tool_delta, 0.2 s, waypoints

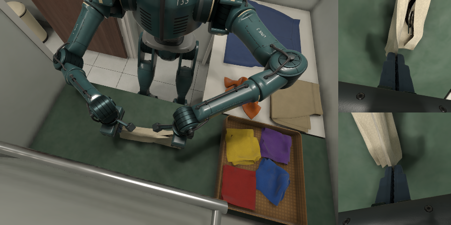R -186 656 169, -1 100 -6, -22 -7 -97, 2. L 64 628 127, -1 100 -6, 22 6 97, 2. Base. Camera 1530, 4 93 36, 100 -5 0

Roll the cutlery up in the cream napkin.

R500498498499499500503 L499502497500500500498 B500500500
